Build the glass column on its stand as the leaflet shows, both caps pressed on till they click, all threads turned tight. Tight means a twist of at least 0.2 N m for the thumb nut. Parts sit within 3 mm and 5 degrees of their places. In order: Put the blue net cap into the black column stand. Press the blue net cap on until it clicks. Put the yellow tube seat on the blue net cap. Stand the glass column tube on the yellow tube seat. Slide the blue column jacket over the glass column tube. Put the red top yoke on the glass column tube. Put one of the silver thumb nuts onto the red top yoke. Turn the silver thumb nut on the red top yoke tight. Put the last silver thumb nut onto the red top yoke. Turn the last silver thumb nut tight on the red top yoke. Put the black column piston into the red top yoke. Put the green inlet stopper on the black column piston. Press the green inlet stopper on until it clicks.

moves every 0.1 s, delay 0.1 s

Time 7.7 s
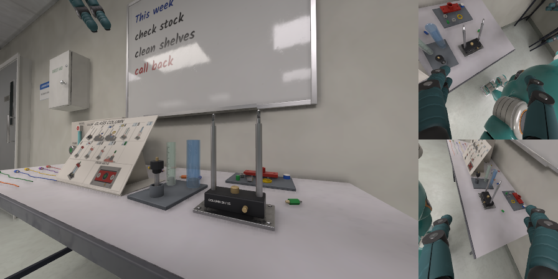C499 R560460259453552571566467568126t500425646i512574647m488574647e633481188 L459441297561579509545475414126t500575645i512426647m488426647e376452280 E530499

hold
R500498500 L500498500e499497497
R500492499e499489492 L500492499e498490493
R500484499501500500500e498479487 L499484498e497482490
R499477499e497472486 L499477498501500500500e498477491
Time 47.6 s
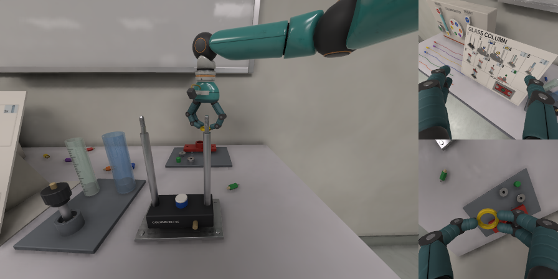C521 R498529365500600500412500548030t500475629i512521631m488522631e565473333 L367488269456553573586500551126t500575645i512426647m488426647e389480155 E459521

R496449480500505500500e502476500
R495452475499505500500e501477500
R493460467499507500500
R491469458499509500500
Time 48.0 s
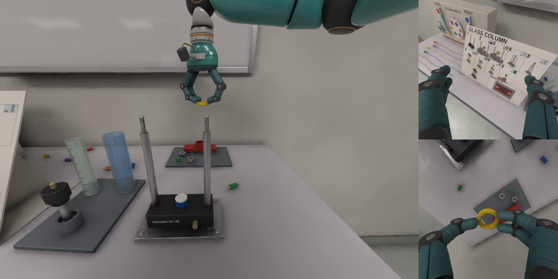C521 R496510356500600500415500553030t500475629i512521631m488522631e566465333 L367488269456553573586500551126t500575645i512426647m488426647e389480155 E459521

R491481452500510500500
R490492448500510500500
R489498446499510500500
R489499446499510500500
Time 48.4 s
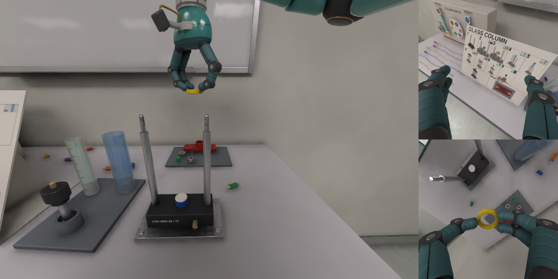C521 R492503332500600500425500566030t500475629i512521631m488522631e564461333 L367488269456553573586500551126t500575645i512426647m488426647e389480155 E459521

R490500448499509500500e486497500
R490500451500507501500e483496500
R492500462500505501500
R495502474499503500500
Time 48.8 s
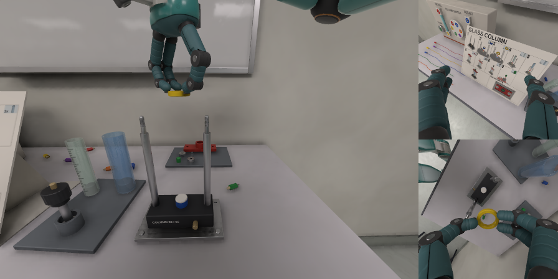C521 R488503312500600501433499574030t500475629i512521631m488522631e557461333 L367488269456553573586500552126t500575645i512426647m488426647e389480156 E459521

R497499487
hold
hold
hold
hold
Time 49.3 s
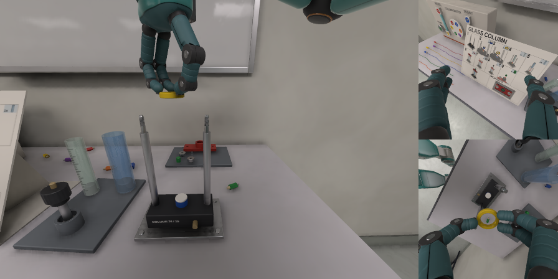C521 R487503309499600500433500575030t500475629i512521631m488522631e556460333 L367488269456553573586500551126t500575645i512426647m488426647e389480155 E459521

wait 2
R500511501
R500523501
R500534501
R500539500
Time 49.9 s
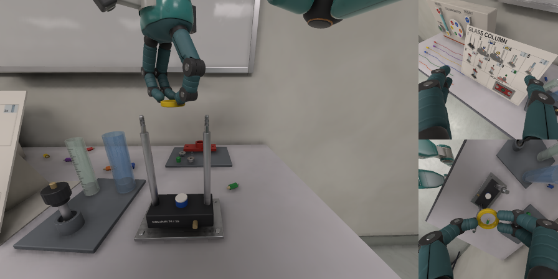C521 R487510309500600500433500575030t500475629i512521631m488522631e556465333 L367488269456553573586500551126t500575645i512426647m488426647e389480155 E459521

R500542500
R500542500
R500542500
R500540499
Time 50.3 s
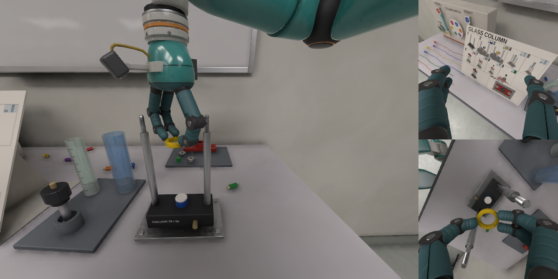C521 R487528309500600500433500575030t500475629i512521631m488522631e557474333 L367488269456553573586500551126t500575645i512426647m488426647e389480155 E459521

R500533500
R501524500
R500512500
R500504500
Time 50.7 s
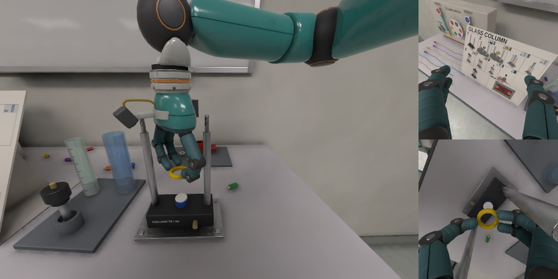C521 R487540309500600500433500575030t500475629i512521631m488522631e558480333 L367488269456553573586500551126t500575645i512426647m488426647e389480155 E459521

hold
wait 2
Rt500503499i500496498m500496498
hold
hold
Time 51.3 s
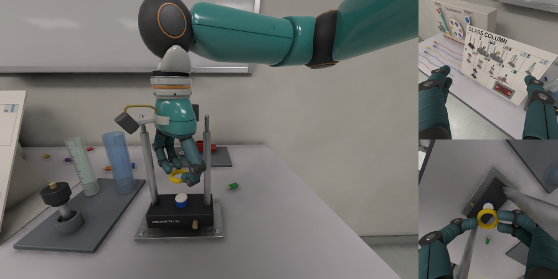C521 R487541309500600500433500575029t500475630i512521630m488521630e558480333 L367488269456553573586500551126t500575645i512426647m488426647e389480155 E459521

R500511500
R500522500501500499500
R500526500e496510498
R499523500501500499500
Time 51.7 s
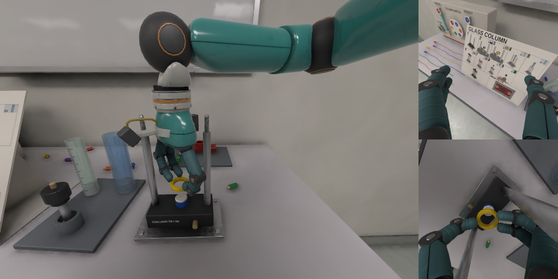C521 R487548309501600501433500575029t500474630i512521630m488521630e557484332 L367488269456553573586500551126t500575645i512426647m488426647e389480155 E459521

R499517500
R500512500
R501509500
R501509500
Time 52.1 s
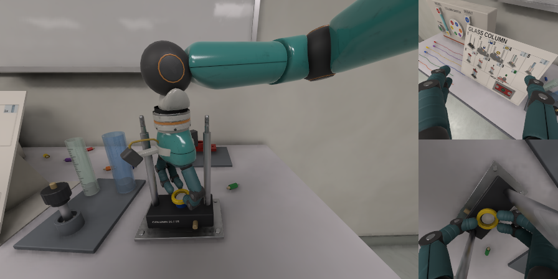C521 R487554309501600501433500575030t500474630i512521630m488521630e556487332 L367488269456553573586500551126t500575645i512426647m488426647e389480155 E459521

R500509500
R500509500
R500506499
hold
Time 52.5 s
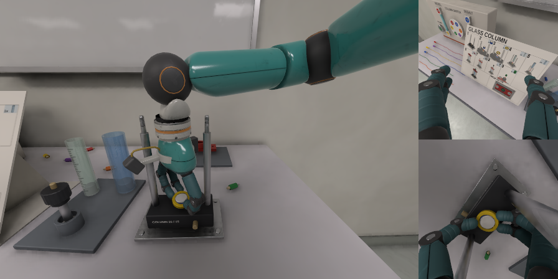C521 R487557310501600501433500575028t500475629i512520629m488521629e556488331 L367488269456553573586500551126t500575645i512426647m488426647e389480155 E459521

Ri500499500m500498500
hold
hold
Rt500501500i500499500m500499500
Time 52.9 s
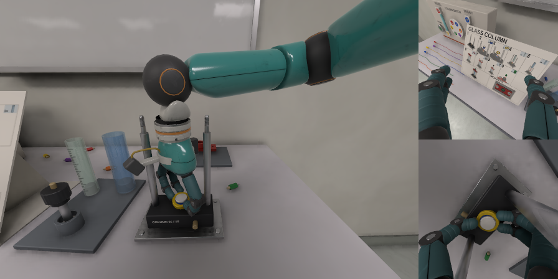C521 R487558309501600501433500575029t500475629i512520630m488521630e556488331 L367488269456553573586500551126t500575645i512426647m488426647e389480155 E459521

Rt500499500i500500499m500500499
Rt500497500i500502500m500502500
Rt500495500i500503499m500503499
Rt500497500i500503500
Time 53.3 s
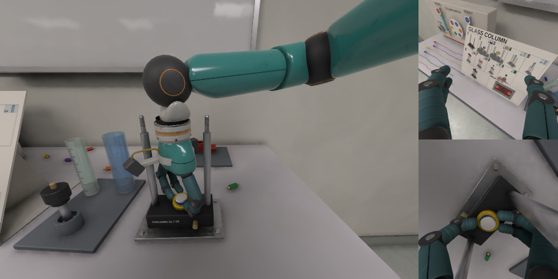C521 R487557309501600501433500575033t500473629i512522630m488523630e556488331 L367488269456553573586500551126t500575645i512426647m488426647e389480155 E459521

Rt500498500m500502500
Ri500502500
Ri500503501m500502501
Rt500501500
Rt500501500
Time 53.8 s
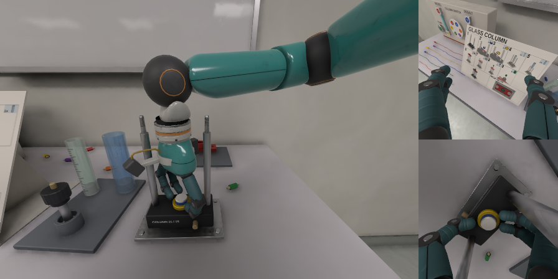C521 R487557309501600501433500575037t500472629i512526630m488526630e556488331 L367488269456553573586500551126t500575645i512426647m488426647e389480155 E459521

hold
Ri500501500m500501500
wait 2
R501489500 L509505507500501500500t500492500i500509500m500509500
R501477500501500500500 L519510515500503500500t500488500i500512500m500512500
R500465500 L528515522501505500500t500489500i500511500m500511500
R500456501 L533519527501506500500t500491499i500511499m500511499
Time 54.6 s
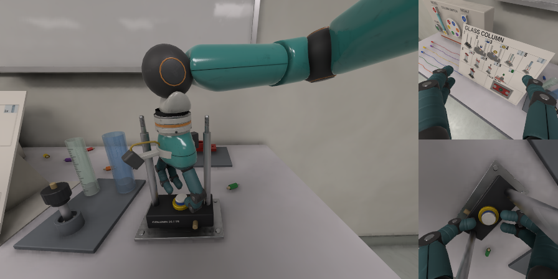C521 R487553309501600502433499575038t500472629i512527630m488527630e556486332 L371490272458553574587500550117t500568646i512434647m488434647e388482158 E459521

R500449501 L536520529501506500500t500493500i500511500m500511500
R500446500 L538520529501506500500t500494500i500511500m500511500e502520531
R500445500e498469502 L536519528501506500500t500494500i500512500m500512500e503518529
R500445500500501500500e498468501 L532518526500506500500t500493500i500512500m500512500e505517528
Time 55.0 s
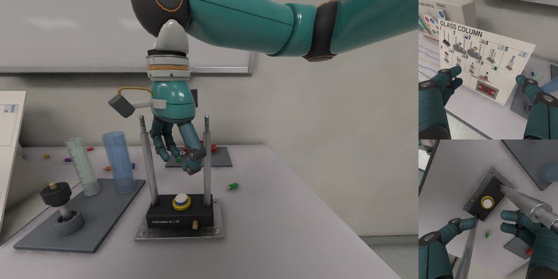C521 R487532309501600502433499575038t500472629i512527630m488527630e556475333 L387498284464552578591500542094t500558646i512447647m488447647e389492170 E459521

R499446504500503502500 L527515521500504500500t500493500i500512500m500512500e506514524
R499450511499507506500 L524514519500504500500t500492500i500512500m500512500
R498463523499515513500 L527515522501505500500t500491500i500511500m500511500
R497477534499522519500 L533518526501506500500t500491500i500505500m500505500
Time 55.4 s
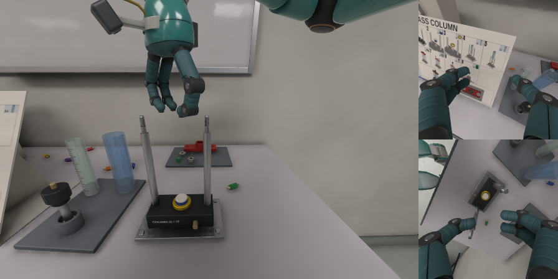C521 R487509311497600502437496578038t500472629i512527630m488527630e558463333 L399505294469552580593500536073t500550646i512460647m488460647e391498181 E459521

R497486539499525522500 L537519529501506500500t500491500i500504500m500504500e512517530
R496487539499526523500 L537519530501506500500t500490500e513515531
R496488538500526523500 L535519528501506500500t500498500i500504500m500504500e515515529
R496488538500526523500 L532518525500505500500t500489498i500510498m500510498e516513526
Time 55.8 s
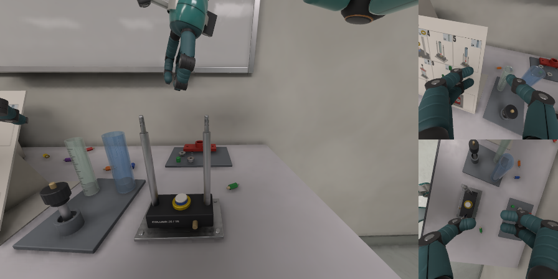C521 R484499329465593509477482596038t500472629i512527630m488527630e579461330 L416514308478550583597500526054t500538646i512467647m488467647e398507196 E459521

R496488537500526523500 L526514520500504500500t500498500i500501500m500501500e513509520
R495488537500525523500 L518510514500503500500t500489498i500506499m500506499
R494489537500525523500 L508506507t500500501i500495501m500495501
R494488537500526523500 L502501502
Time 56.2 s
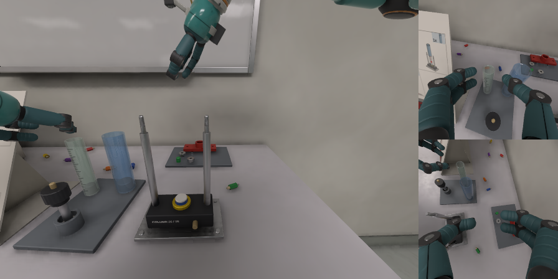C521 R482494346442577527521482596038t500472629i512527630m488527630e589461326 L426520316482551584598500521041t500531645i512473646m488473646e402510203 E459521

R495489535499525522500 Lt500503501
R495489533499523521500 Li500498500m500498500
R496492526500518517500
R497495518500513512500
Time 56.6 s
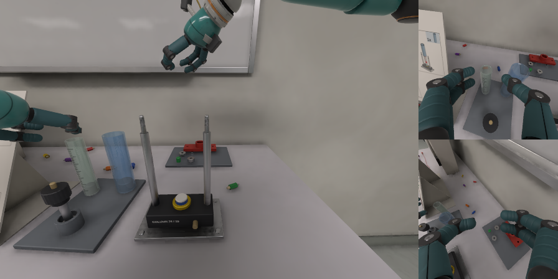C521 R479489359435560546554494584038t500472629i512527630m488527630e591463326 L426520316482550584598500521047t500533646i512468647m488468647e402510203 E459521

R498497509500507506500
hold
hold
hold
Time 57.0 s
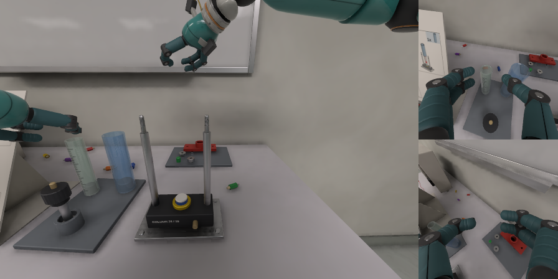C521 R479488364434553554564500577038t500472629i512527630m488527630e590466326 L426520316482550584598500521048t500533646i512468647m488468647e402510203 E459521

hold
L496508508501501500500
L492516515
L493522518
L495522517
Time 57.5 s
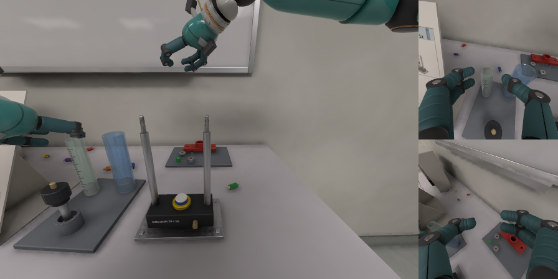C521 R479488364435553554564500577038t500472629i512527630m488527630e590466326 L424526321483550585598500520048t500533646i512468647m488468647e404512204 E459521

L497521514e507505507
L498517511e505503506
L498513509
L499511507
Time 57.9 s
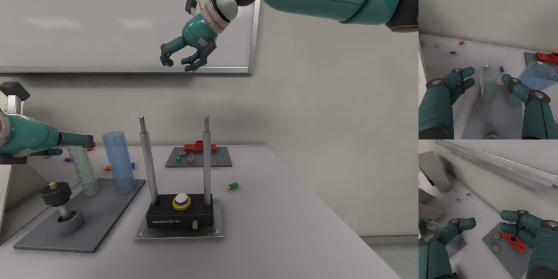C521 R479488364435553554564500577038t500472629i512527630m488527630e590466326 L423533326483550585598500520048t500533646i512468647m488468647e407514207 E459521

L499506504
hold
hold
L500500500
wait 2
Lt500495500i500505500m500505500
hold
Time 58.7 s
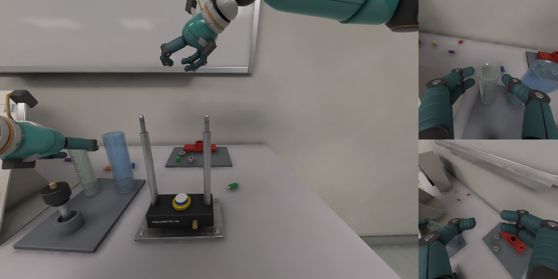C521 R479488364434553554564500577038t500472629i512527630m488527630e590466326 L423535327483550585598500520046t500532646i512469647m488469647e408515207 E459521

Lt500495500i500505500m500505500
Lt500494500i500505500m500505500
Lt500494500i500505500m500505500
Lt500494500i500505500m500505500
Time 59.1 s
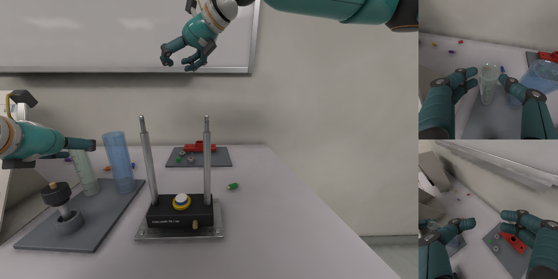C521 R479488364434553554564500577038t500472629i512527630m488527630e590466326 L423535327483550585598500520035t500526646i512474647m488474647e408515207 E459521

Lt500494500i500505500m500505500
Lt500499500i500505500m500501500
Li500505500
Lt500495498i500502499m500503499
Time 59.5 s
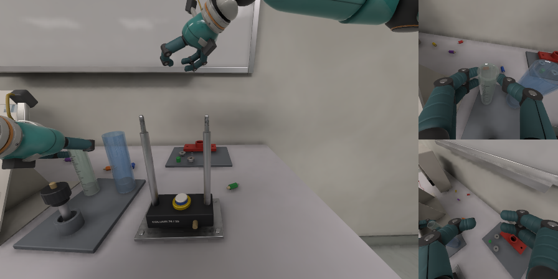C521 R479488364434553554564500577038t500472629i512527630m488527630e590466326 L423535327483550585598500520029t500524646i512479647m488477647e408515207 E459521

Lt500491497i500503498m500505498
Lt500488496i500505498m500508498
hold
hold
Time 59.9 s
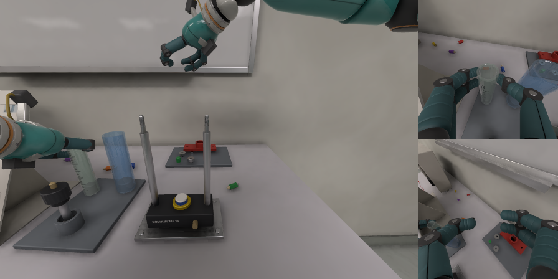C521 R479488364434553554564500577038t500472629i512527630m488527630e590466326 L423535327483550585598500520026t500521645i512479646m488477647e408515207 E459521

R500488501e498493500 L500495500t500491497i500506498
R500476501e497488500 L500489500
R500469500e496487500 L500485500
R500472500e494490501 L500484500
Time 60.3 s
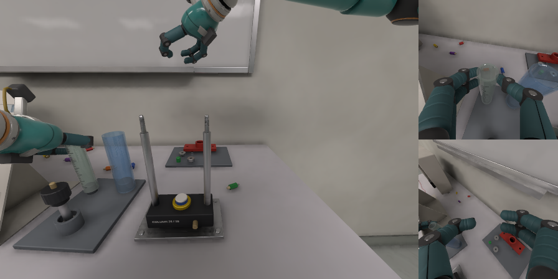C521 R479481364434553554564500577038t500472629i512527630m488527630e590463326 L423532327483550585598500520026t500521645i512479646m488477647e407514208 E459521

R499474501e495491501 L500477500
R499479501 L500470500
R500486500 L501461502500502501500
L502459504500505501500e489473508
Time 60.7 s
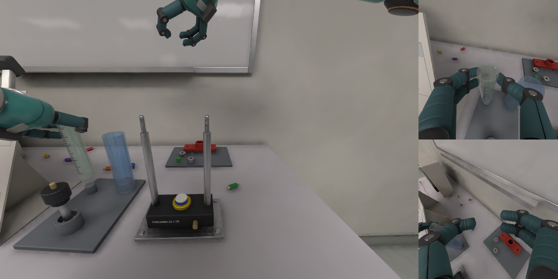C521 R478471365435553554564500577038t500472629i512527630m488527630e588459326 L423519328483550585598500519026t500521645i512479646m488477647e404507210 E459521

L505453508500511500500
L506451511500516500500
L508450513500519500500
L511451513499521500500
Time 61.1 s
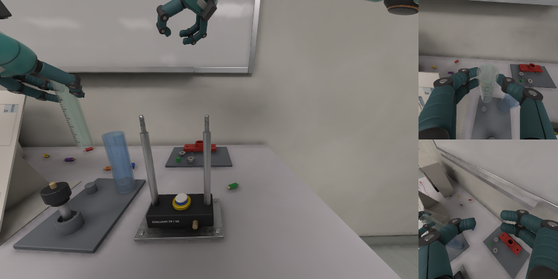C521 R478470365434553554564500577038t500472629i512527630m488527630e588459326 L426498332501550587600501498026t500521645i512479646m488477647e400492214 E459521

L519453510500524500500
L529459505500526500500
L539472497500527499500
L546483492500526499500
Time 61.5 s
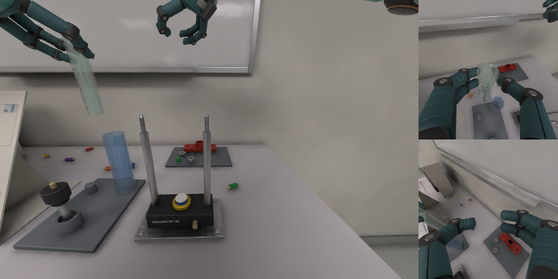C521 R478471365434553554564500577038t500472629i512527630m488527630e588459326 L438481334533550580593500462026t500521645i512479646m488477647e401481220 E459521

L550495489500525500500
L550498487500524500500
L550500486500523500500
L550501486500522500500
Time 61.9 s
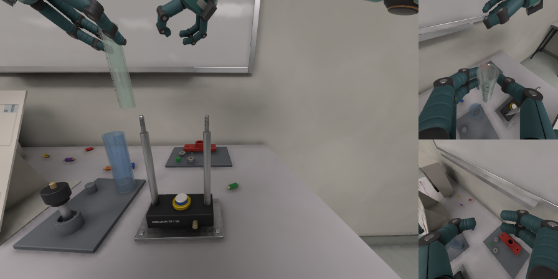C521 R478471365434553554564500577038t500472629i512527630m488527630e588459326 L457480329556550566576500435026t500521645i512479646m488477647e404482225 E459521

L549504485500523500500e516503517
L547509483500524500500
L539519480500524500500
L530530477499523500500
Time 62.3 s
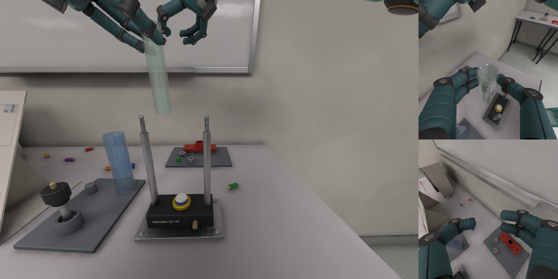C521 R478471365434553554564500577038t500472629i512527630m488527630e588459326 L480484321577550540546501411026t500521645i512479646m488477647e412486233 E459521

L518537477499520500500
L508538479500516500500
L502532483500511500500
L500522489500507500500
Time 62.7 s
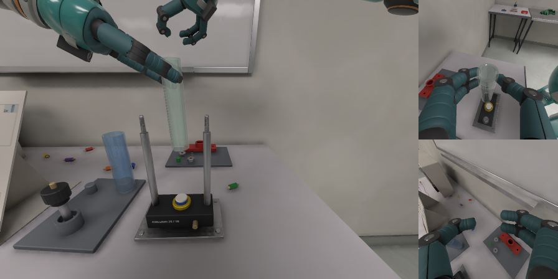C521 R478471365434553554564500577038t500472629i512527630m488527630e588459326 L486499311584550520523500403026t500521645i512479646m488477647e416496232 E459521

L500511495
L500504498
hold
hold
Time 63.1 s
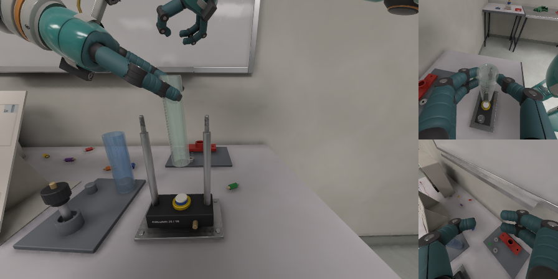C521 R478471365434553554564500577038t500472629i512527630m488527630e588459326 L486502310585550518521500402026t500521645i512479646m488477647e416498231 E459521

hold
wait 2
L500509500500500502500
L501519500500500504500
L502527500500500503500
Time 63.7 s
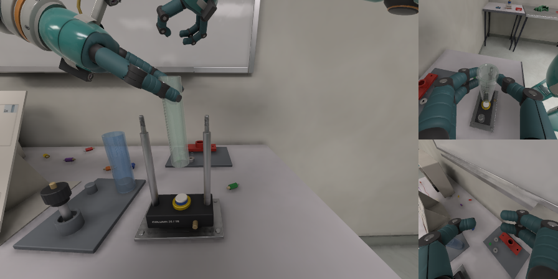C521 R478471365434553554564500577038t500472629i512527630m488527630e588459326 L486505310583552518521501402026t500521645i512479646m488477647e416499231 E459521

L501530500
L500528499m500509498
L499522500e500508496
L500512500
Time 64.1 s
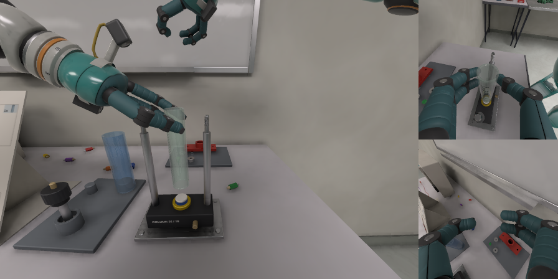C521 R478471365434553554564500577038t500472629i512527630m488527630e588459326 L486517310583553518521501402026t500521645i512479646m488477647e417504229 E459521

hold
hold
hold
hold
